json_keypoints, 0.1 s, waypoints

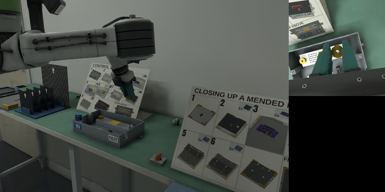R 780 155 181, 37 20 -91, 40 -92 -3, 23. Base. Camera 409 -698 452, 45 85 -29, 89 -46 1
{"arm": {"points": [736.0, 131.3, 290.2, 771.5, 174.3, 181.8, 788.7, 135.1, 180.4]}, "base": [0.0, 0.0, 0.000]}

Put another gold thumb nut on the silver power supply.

{"arm": {"points": [726.0, 112.2, 205.9, 765.0, 145.1, 96.9, 774.9, 127.7, 97.0]}, "base": [-0.1, 0.4, 0.000]}
